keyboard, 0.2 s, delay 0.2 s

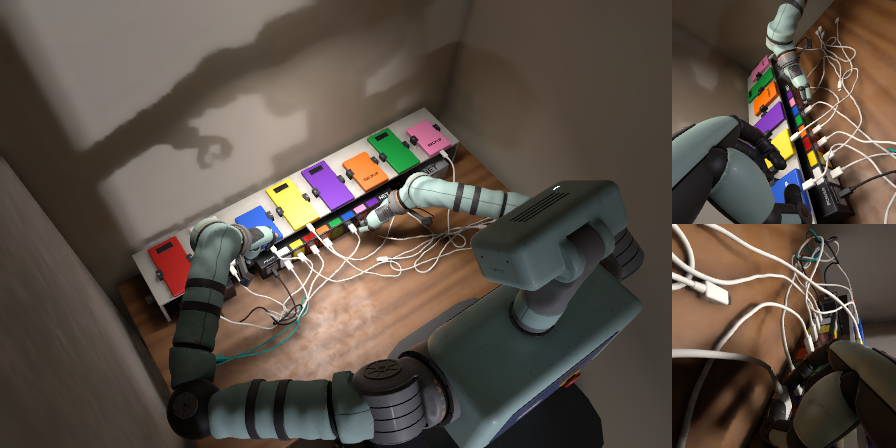R 114 1244 799, -30 89 34, -82 -6 -57, 3, tips 16 30 90, 15 55 91, 5 38 53. L -134 1031 585, -6 100 6, -66 0 -75, 9, tips 15 -24 90, 14 -55 92, 5 -36 62. Base. Camera 2074, 2 84 54, 100 -2 0

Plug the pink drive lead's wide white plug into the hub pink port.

R> d1 q1 x3 L> x1
